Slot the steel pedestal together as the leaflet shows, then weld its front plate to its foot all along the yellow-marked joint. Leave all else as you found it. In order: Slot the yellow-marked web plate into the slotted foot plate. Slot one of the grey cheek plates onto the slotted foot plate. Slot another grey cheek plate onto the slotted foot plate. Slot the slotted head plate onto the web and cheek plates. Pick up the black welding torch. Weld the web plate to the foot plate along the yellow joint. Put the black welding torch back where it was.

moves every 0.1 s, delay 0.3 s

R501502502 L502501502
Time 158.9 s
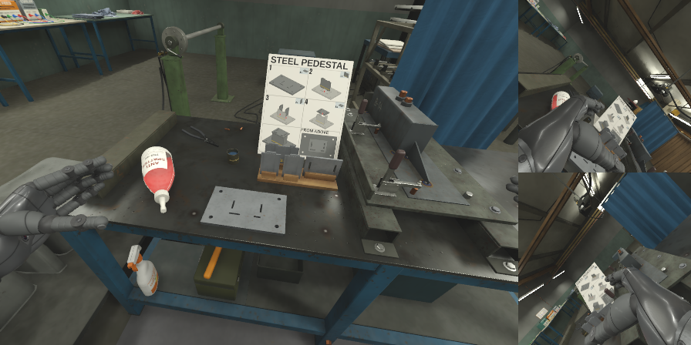C539 R606553309417499555555489583096t515488623i521606624m504606625r487607622l472604602e617605204 L446557309590493543543511411096t515512623i521394624m504394625r487393622l472396602e408626221 E489526

hold
Li501500500r500511501l500502501
Li502500500m501500500r500542494l502524507
Li502500500m502500500r502563467l506554496
Lr503551448l507561468
Ll505539455
Ll501511465
Ll500499484
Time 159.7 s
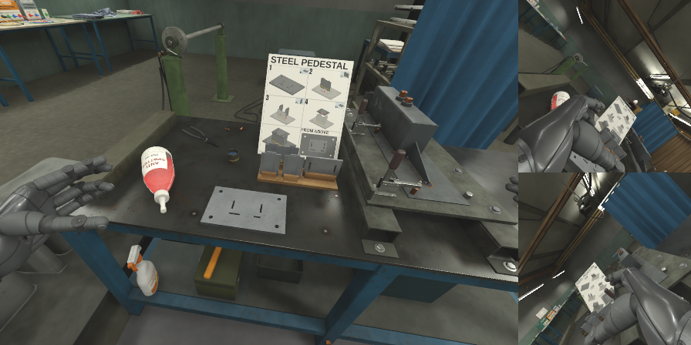C539 R606553309417498555555489583096t515488623i521606624m504606625r487607622l472604602e617605204 L446557309590493543543511411096t515512623i523395624m505394625r488437613l474423609e408626221 E489526

Li501502501r500499495l500499494
R501502502t500506501i500494501m500494500r500494500l500496502 L501497503501499502500t500494501i500509501m500506500
R501502502500500499500t500511501i500489501m500488500r500488500l500491504 L499492505504498504500t500489501i500514501m500512500
R500502504500499497500t500511501i500488501m500488500r500488500 L497483509509495508500t500489501i500512500m500512500
R498502506500499495500t500512500i500488500m500488500r500488500 L495474514515492513500t500488500i500510500m500512500
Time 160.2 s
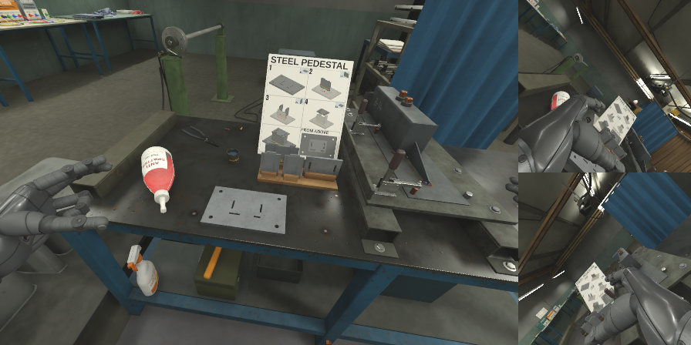C539 R606553309417498555555489583096t515488623i521606624m504606625r487607622l472604602e617605204 L446557309590493543543511411096t515512623i523395624m506394625r490460569l478461561e408626221 E489526

R497502509500498493500t500507501i500497500m500499500r500494500l501495502 L494465518520488519500t500487500i500511500m500512500
R496502510500498491500t501522500i500490501m500495500r500495500l501494503 L493461520525485524500t500487500i500511500m500512500
R495502512499498489500t500502500i500498500 L493460519527484526500t500487500i500511500m500512500
R493502513499497487500t500514499i500492500m500494500 L495462517528484527500t500489500i500506500m500512500
R492503516500496485500t499492499i500502499m500498500 L498465515528484527500t500491500i500505500m501505500
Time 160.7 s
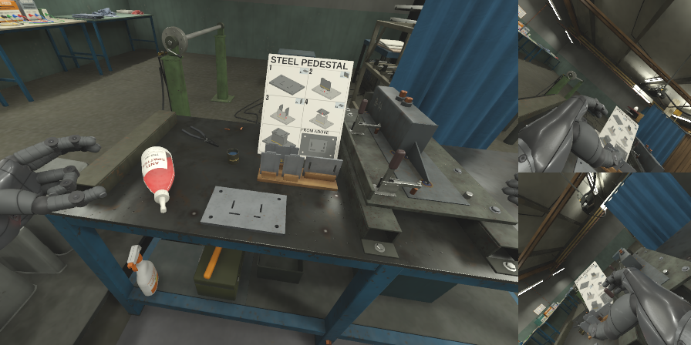C539 R605553311416504554553485583072t515504625i521589626m504591625r488590622l472595607e619604206 L443548314586500551548535419067t515495624i523414626m506411625r490460566l478461560e405622230 E489526

R492503518500496483500 L500467513528483528500t500498500i500504500m501505500
R491502519500496481500t500491500 L503469511528484528500t500498500m500502500
R490501519500496480500 L506469509528484528500t501491499i500506499m500507499r500500499l501500498
R490501519500496481500 L509472507528484528500t500499500i500501500m500501500l500500499
R491501519500496481500 L511474505528484527500t500501500
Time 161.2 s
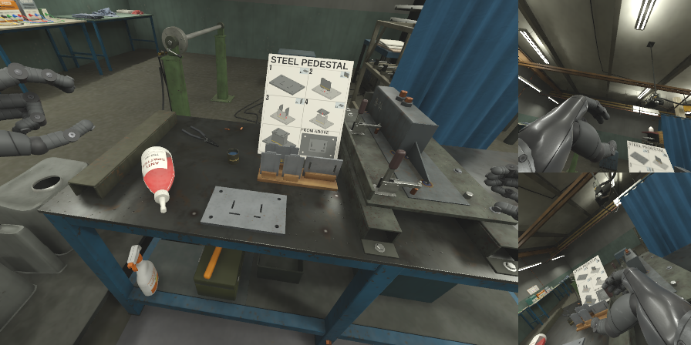C539 R602554317416523550544474586062t515510624i521586625m504587625r488588622l473590609e625599212 L440529322567506574536584460039t515480624i523426626m507425625r490460566l478461560e399614242 E489526

R491501519499496481500 L513477504529485527500
R491500519499496481500e514474514 L516478502529486528500r500500501
R491500519500496481500 L518481501529486528500
R491500519500496481500 L520484500530487527500
R490499519500496481500 L523487499530487527500
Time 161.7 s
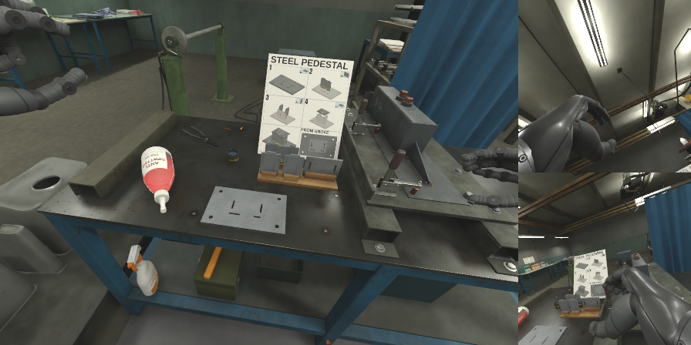C539 R597555325425550544527463589066t515506625i521587625m504587625r488588622l473590609e634588222 L443515325544493589495599510035t515478624i523428626m507428625r490460566l478461559e391601248 E489526

R490498518500496481500 L525490498530488527500
R491498517500496481500 L526494498531489527500
R492498517500496481500 L527498498531490527500
R492498517499495481500 L528502498531490527500
R491497516499495480500 L528505497531491527500
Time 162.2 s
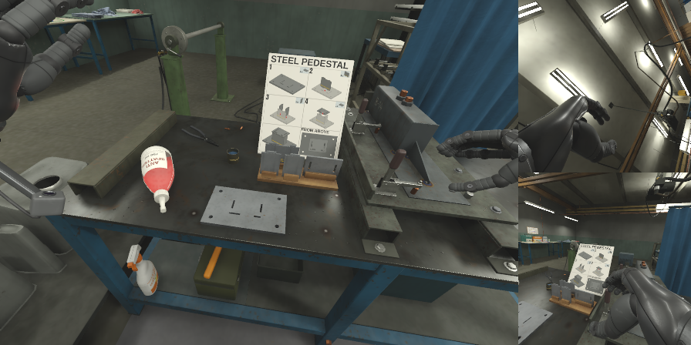C539 R592555333442572539508457590066t515506625i521587625m504587625r488588622l473590609e639575232 L453505323533466588447570548036t515479624i523428626m507428625r490460566l478461559e384586251 E489526

R492497515500496480500 L528510498532492527500
R492496514500496481500 L528513499532493528500
R493496514500496481500 L527517501532494528500
R493495513500496481500 L526521502531495528500
R494496512500496482500 L524526503531496528500
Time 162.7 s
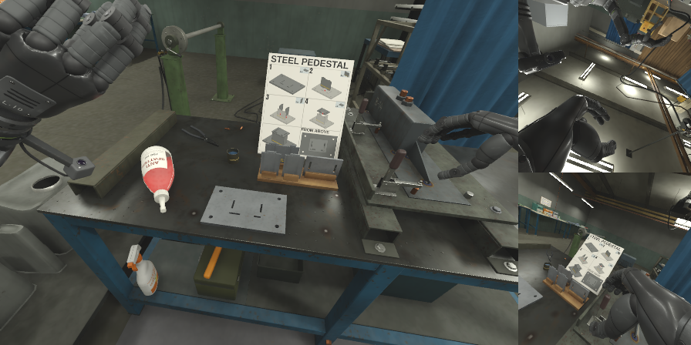C539 R589554340466587535487459590066t515506625i521587625m504587625r488588622l473590609e641564244 L466505320542439568419508558036t515479624i523428626m507428625r490460566l478461559e383575256 E489526

R494496511500496484500 L523529504531497528500
R495496509500496486500 L520532507531498529500
R497497508500497488500 L517534510530499529500e497481499
R498498507499498490500 L513537512530500530500
R498499506499498491500 L510539514529501531500
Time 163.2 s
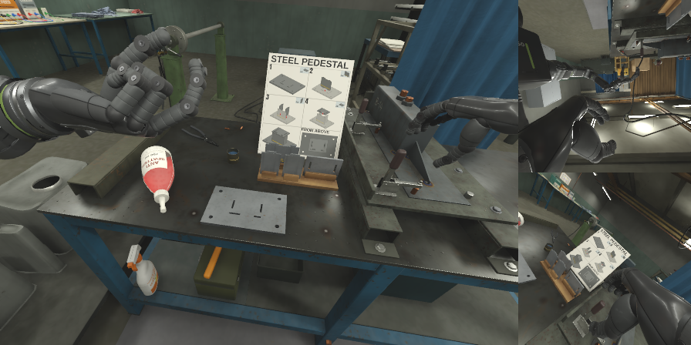C539 R586551345492594534469466589066t515506625i521587625m504587625r488588622l473590609e639554254 L480516319568436537426443537036t515479624i523428626m507428625r490460566l478461559e385567262 E489526

R498500504500499494500 L505541517528502532500
R499500503500499496500 L501541520527502533500
L496541523526503534500
L492540524525503534500
L486539527523504535500
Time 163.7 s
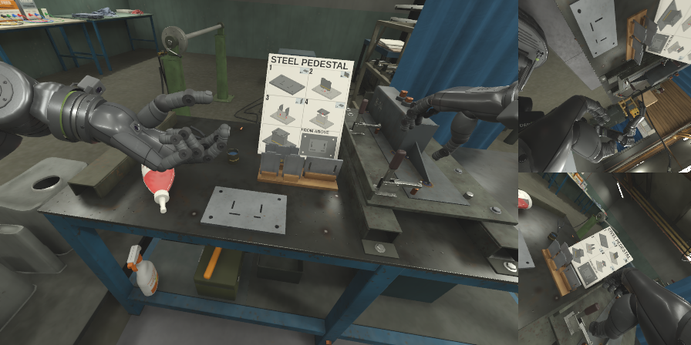C539 R585550347506594533461472588066t515506625i521587625m504587625r488588622l473590609e638549259 L486535323593466510466406497036t515479624i523428626m507428625r490460566l478461559e388560267 E489526

L481537528522504536500
L475534530521504537500e498477496
L471531531520503538500
L466526531517503539500
L463522531515502540500
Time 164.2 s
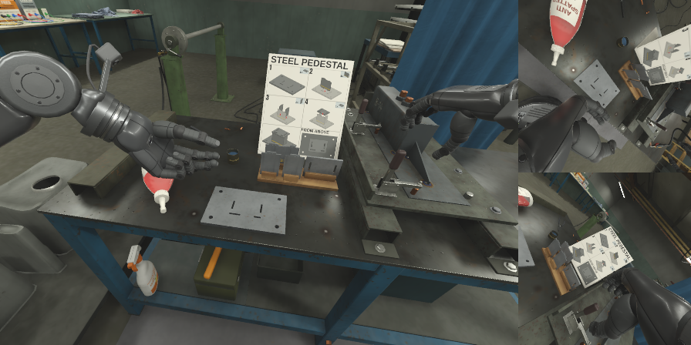C539 R585549347508594533460473587066t515506625i521587625m504587625r488588622l473590609e637548260 L481556334598521500519412458036t515479624i523428626m507428625r490460566l478461559e392551271 E489526

L459517530514501541500
L456514529512500541500
L456510526510499539500
L460508522508498535500
L469506516506498528500
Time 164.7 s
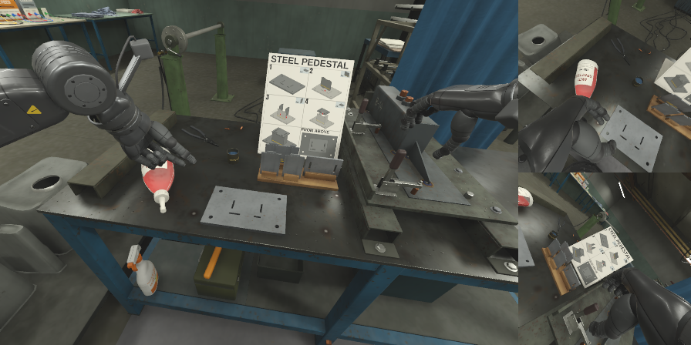C539 R585549347508594533460473587066t515506625i521587625m504587625r488588622l473590609e637548260 L462570348565575509561455435036t515479624i523428626m507428625r490460566l478461559e397541274 E489526

L480505511503499519500
L489504506502499510500
L496502504501499504500
L500502502
hold
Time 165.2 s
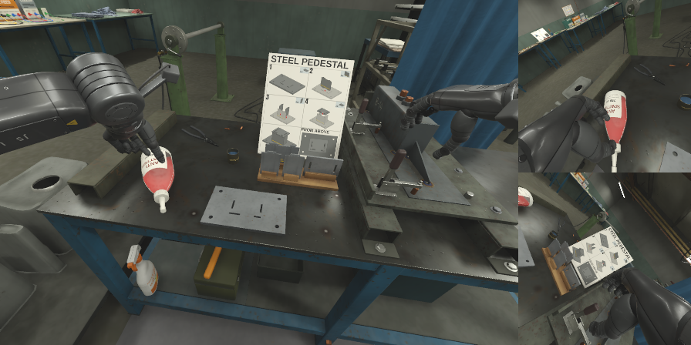C539 R585549347508594533460473587066t515506625i521587625m504587625r488588622l473590609e637548260 L443574357518596520574500433036t515479624i523428626m507428625r490460566l478461559e401535276 E489526

hold
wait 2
R501502503 L501502503
R502503504 L502503504
hold
hold
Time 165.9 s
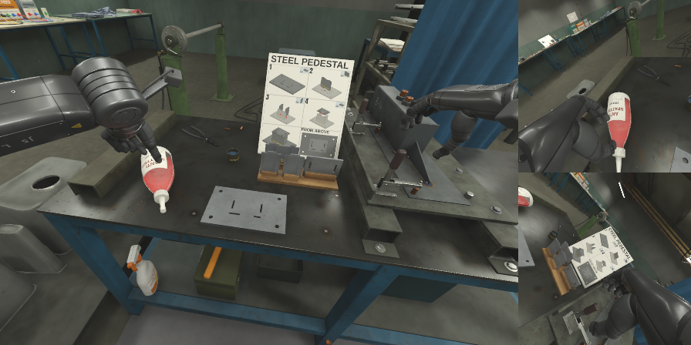C539 R585549347508594533460473587066t515506625i521587625m504587625r488588622l473590609e637548260 L441574358515597522575503434036t515479624i523428626m507428625r490460566l478461559e402535276 E489526

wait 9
R501502502
R502502501
R504502501500501500500
R505501501
R506501501500501500500
R507501500500501500500
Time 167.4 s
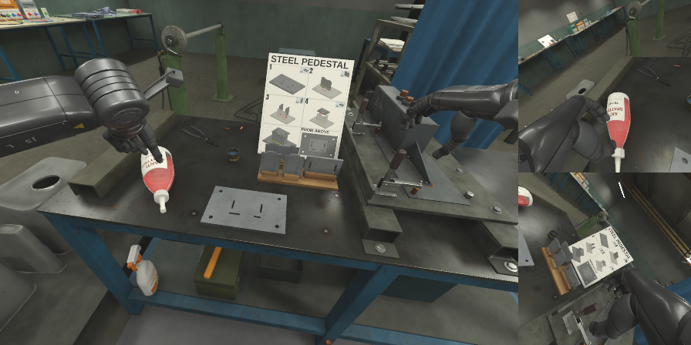C539 R585550348508594533460473587066t515506625i521587625m504587625r488588622l473590609e637548260 L442574358515597522575503434036t515479624i523428626m507428625r490460566l478461559e402535276 E489526

R508501500500502500500
R509501499500502500500
R509502499500502500500
R510502499500502500500e502500494
R510502500499502500500e502500495
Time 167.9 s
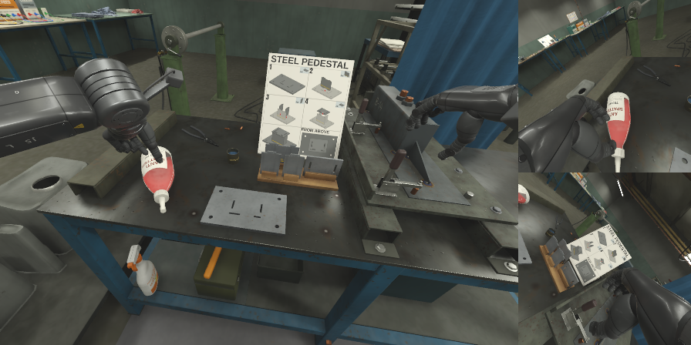C539 R588549347509594533462472588066t515506625i521587625m504587625r488588622l473590609e638549258 L442574358515597522575503434036t515479624i523428626m507428625r490460566l478461559e402535276 E489526

R510502499499503501500e502501495
R509504499e501504496
R508503500500502501500
R508504500500502501500
R507504500
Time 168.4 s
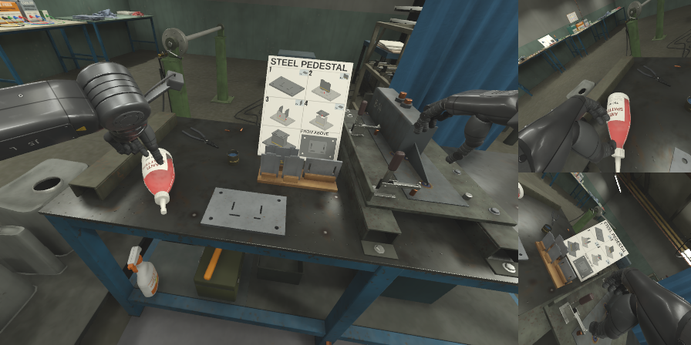C539 R592550346510594533465473590066t515506625i521587625m504587625r488588622l473590609e638551257 L442575359515597522575503434036t515479624i523428626m507428625r490460566l478461559e402536277 E489526

R506505500499501502500e501506498
R504504501e501505498
R503505502e501503498
R500503502500500501500e501500498
R499504502e500500498
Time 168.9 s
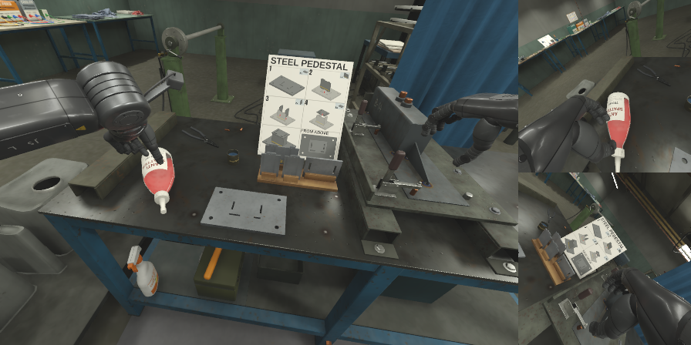C539 R595551345509594532469472591066t515506625i521587625m504587625r488588622l473590609e639553255 L442575359515596522575503434036t515479624i523428626m507428625r490460566l478461559e402535277 E489526

R497504503499499502500e501500499
R496503504e500498500
R494503504500498501500e500498501
R494502504500498500500e500497501
R493502504500497500500e499496502
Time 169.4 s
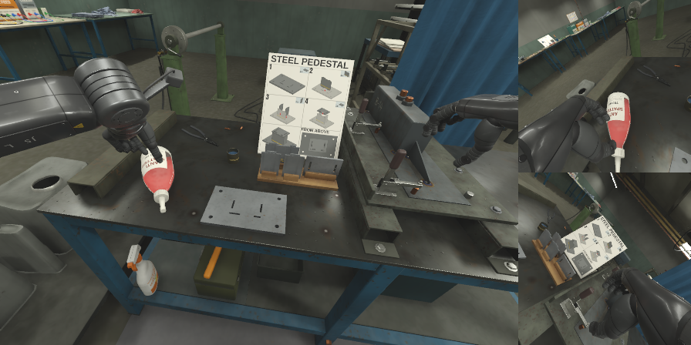C539 R595552345507595532469472591066t515506625i521587625m504587625r488588622l473590609e639553254 L442574358515596522575503434036t515479624i523428626m507428625r490460566l478461559e402535276 E489526

R492501504e499495503
R492501504500498500500e498495503
R492500504500498499500e498494504
R492499504500497499500e498493503
R492498503500497499500e498492503
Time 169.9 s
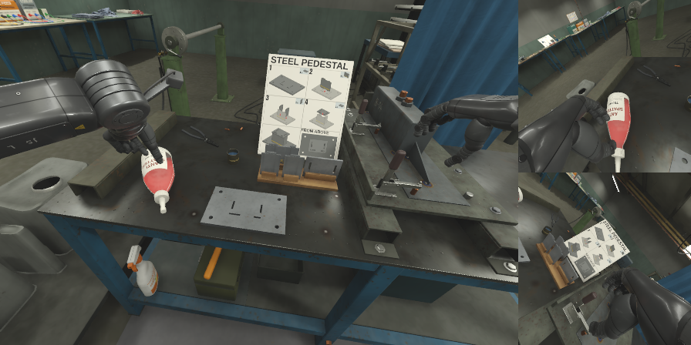C539 R592552346506595532466472590066t515506625i521587625m504587625r488588622l473590609e639552256 L442575358515597522575503434036t515479624i523428626m507428625r490460566l478461559e402535276 E489526

R493498503500498499500
R494498503501498499500
R495499503500499499500
R496499503500499499500
R496499503500499499500
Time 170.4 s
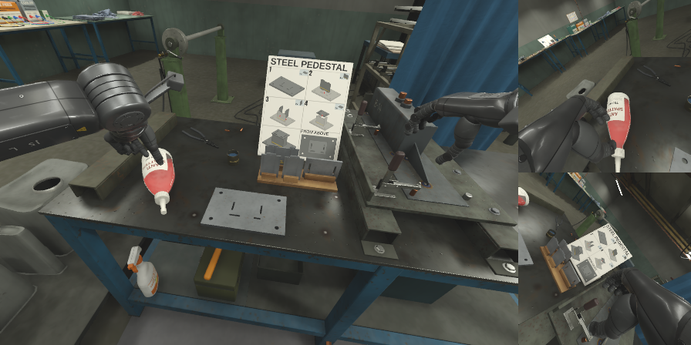C538 R588551347506594532463472588066t515506625i521587625m504587625r488588622l473590609e638550258 L442575359515597522575503434036t515479624i523428626m507428625r490460566l478461559e402536277 E489526

R497500503e491536529
R498501502500499499500
R499501502e491537528
Re491537528
Re492538527
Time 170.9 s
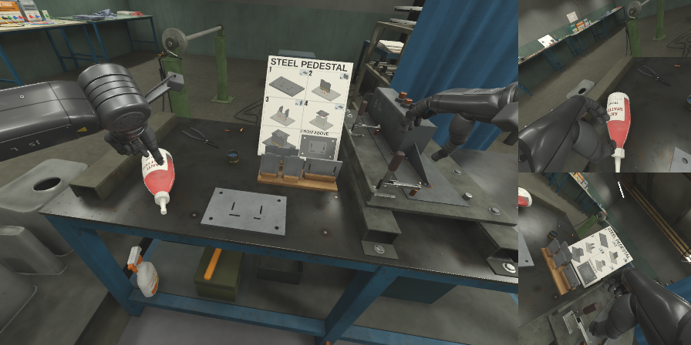C539 R585550348507594533461472588066t515506625i521587625m504587625r488588622l473590609e638549260 L442575359515597522575503434036t515479624i523428626m507428625r490460566l478461559e402536277 E489526

Re492538527
Re492538527
Re492538527
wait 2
B500501499
B502504493
B504510483
B506517472
B508524462
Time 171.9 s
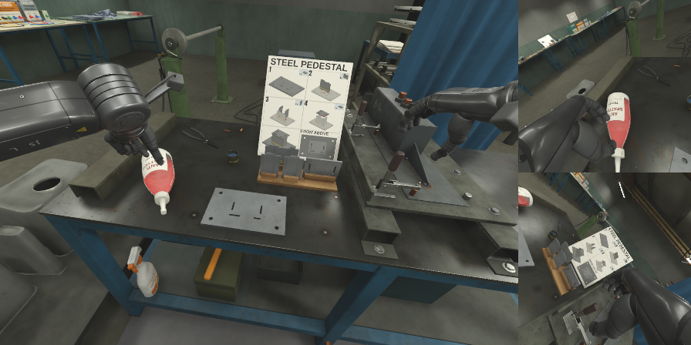C539 R585550348508594533460473587066t515506625i521587625m504587625r488588622l473590609e637548260 L442575359515597522575503434036t515479624i523428626m507428625r490460566l478461559e402536277 E489526

B511529453
B514534445
B517538437
B519542431
B521546424
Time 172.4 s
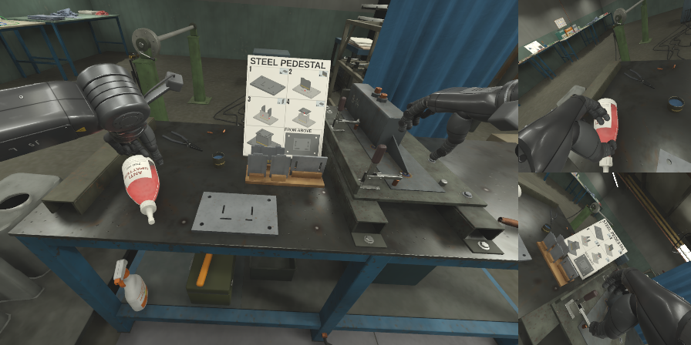C538 R584550348508594533460472587066t515506625i521587625m504587625r488588622l473590609e638548263 L441575359515596522575503434036t515479624i523428626m507428625r490460566l478461559e402536275 E489526

B523548418
B523550416
B523551415
B523552414
B522551416
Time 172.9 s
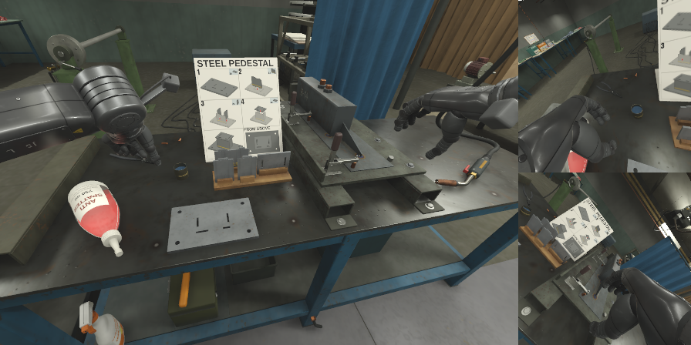C538 R581551349507594533460472587066t515506625i521587625m504587625r488588622l473590609e632547267 L438575360514597522575504434036t515479624i523428626m507428625r490460566l478461559e396537275 E489526

B521550417
B519547422
B518545425
B516541431
B515538437
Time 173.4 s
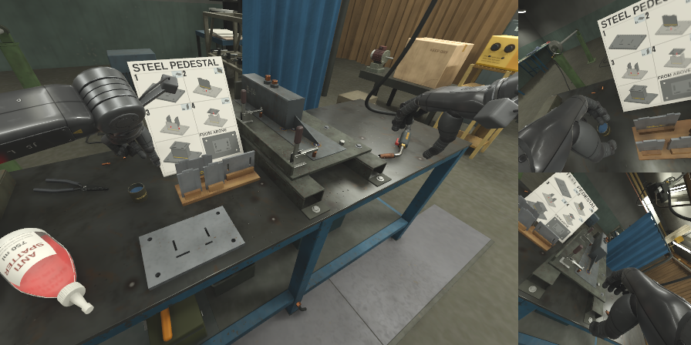C538 R581551350508594533460472587066t515506625i521587625m504587625r488588622l473590609e634547268 L438576361515596522575503434036t515479624i523428626m507428625r490460566l478461559e398538275 E489526

B513532445
B511527454
B508521464
B505516474
B504510482
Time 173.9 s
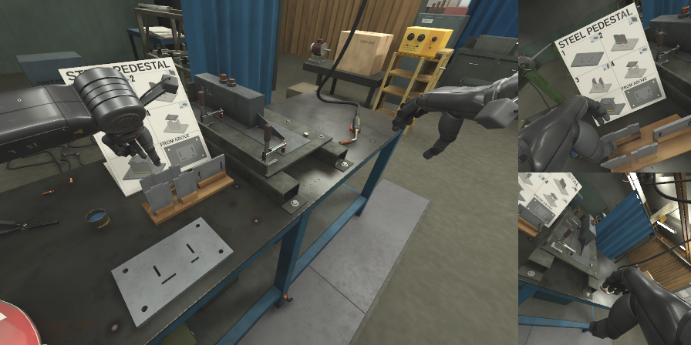C538 R581551349508594533460473587066t515506625i521587625m504587625r488588622l473590609e633547265 L438576360515597521575503434036t515479624i523428626m507428625r490460566l478461559e398537275 E489526

hold
hold
hold
hold
hold
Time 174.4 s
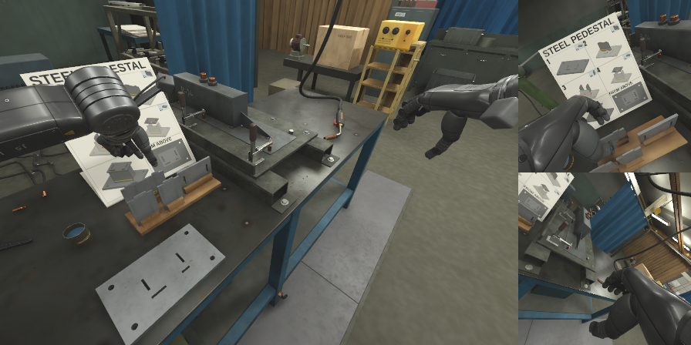C539 R580551347508594533460472587066t515506625i521587625m504587625r488588622l473590609e631547260 L436576358514597521575504434036t515479624i523428626m507428625r490460566l478461559e393537273 E489526

hold
R498501501 L498502501
E502511
E507534
E512558
E514567
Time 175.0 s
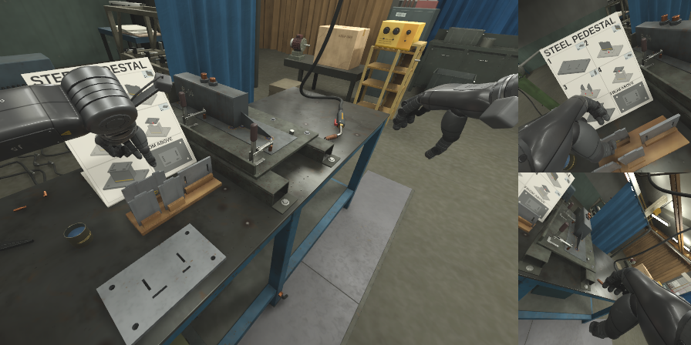C539 R579550347508594533460473587066t515506625i521587625m504587625r488588622l473590609e631546260 L436575358515597522575503434036t515479624i523428626m507428625r490460566l478461559e393537273 E489526

E511553
hold
hold
hold
hold
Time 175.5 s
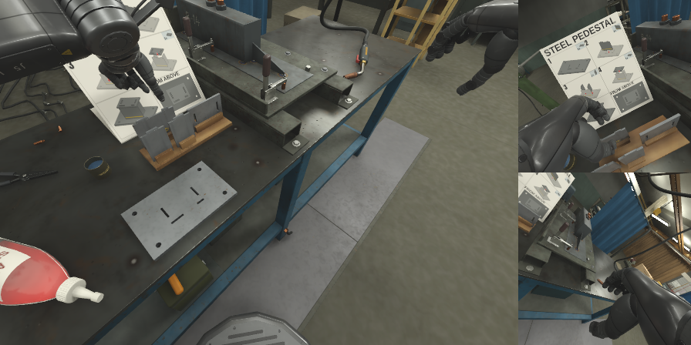C554 R585546345509594533464473589066t515506625i521587625m504587625r488588622l473590609e632542257 L443571364516597521571503430036t515479624i523428626m507428625r490460566l478461559e395532281 E492541

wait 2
L497505501t500498500i500502500m500502500
L494509501t500495500i500506500m500505500
L489516500m500505500
L487521500t500496500i500506500m500505500
L487526501t500496500i500506500m500505500
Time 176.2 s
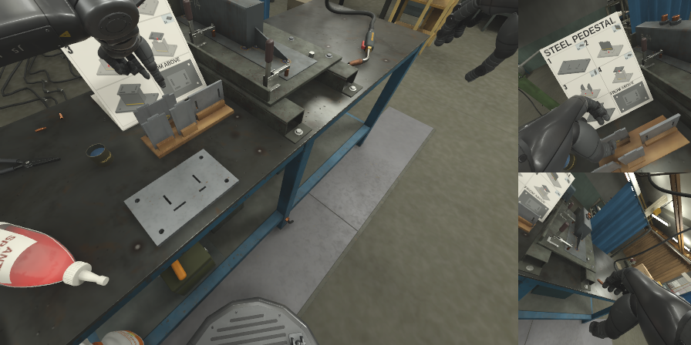C555 R586545345510594533465473590066t515506625i521587625m504587625r488588622l473590609e632541256 L443571365516597521571504430035t515479624i523428626m507428625r490460566l478461559e395532282 E492542

L490527501500499499500t500496500i500506500m500505500
L495528501t500496500i500506500m500505500
L498525501t500496500i500506500m500505500
L499520501t500496500i500506500m500505500
L499513501t500496500i500506500m500505500
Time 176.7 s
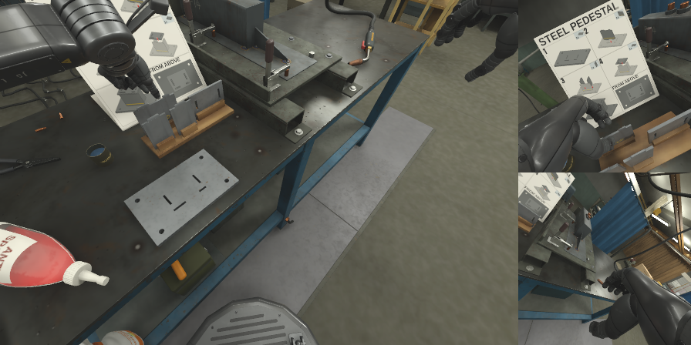C555 R586545345510594533465473590066t515506625i521587625m504587625r488588622l473590609e632541256 L438580364516597521571503430019t515472624i523438626m507437625r490460566l478461559e392537281 E492542

Lt500496500i500506500m500506500
L499504501t499495500i500501499m500506500
Lt499495500i500500499m500505500
Lt500495500m500501499
Lt500497499i500504499m499503498
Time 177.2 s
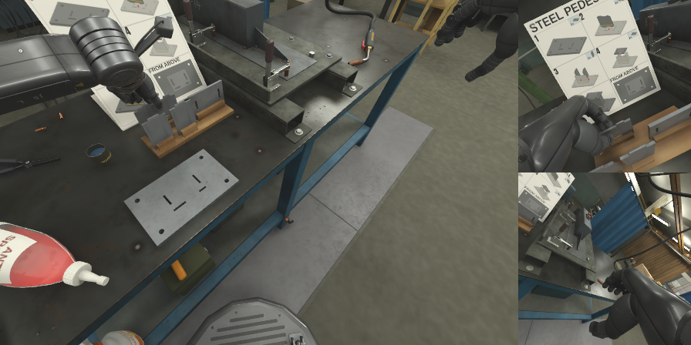C555 R586545345510594533465473590066t515506625i521587625m504587625r488588622l473590609e632541256 L438588364516596521572503430006t516466624i524446626m507444626r490460566l478461559e391540281 E492542

Lt501492497i499507498m499505497r500500498l501499499
Lt501488495i498509497m499508496r500500497l501499497
Lt502486495m499508496
Lr500500497l501500498
Lr500500497l500500498
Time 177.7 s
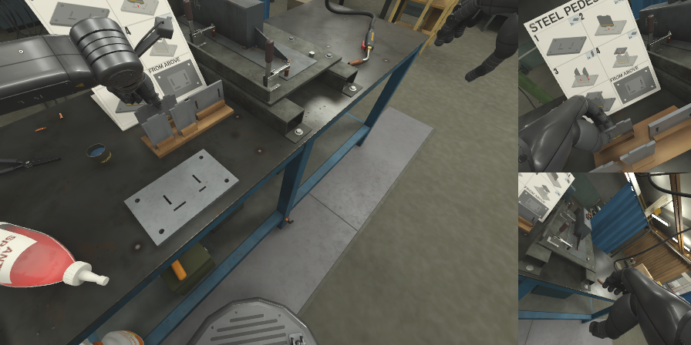C555 R586545345510594533465473590066t515506625i521587625m504587625r488588622l473590609e632541256 L438588364516596521572503430000t515463624i524448625m506447625r490460565l479461559e391540281 E492542

Lm500507497r500500497l500500498
Lr500500497l500500498
Lr500500497l500499498
L497502501
Lt501486495r500499497l500499498
hold
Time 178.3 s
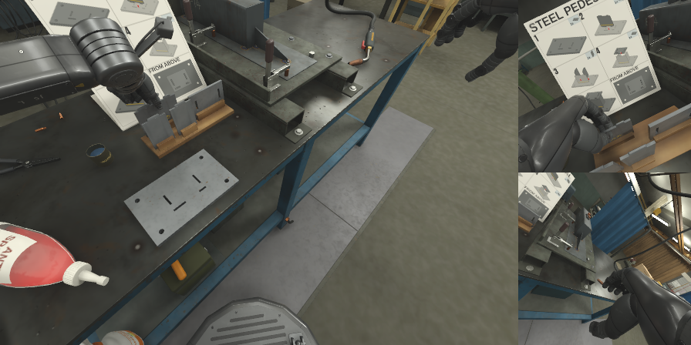C555 R586545345510594533465473590066t515506625i521587625m504587625r488588622l473590609e632541256 L438588364516596521572503430000t515463624i524448625m506448625r490460560l479460554e391540281 E492542

hold
L499497501r499499499l500499499
L499490501
L499477502
L499466501r500498499
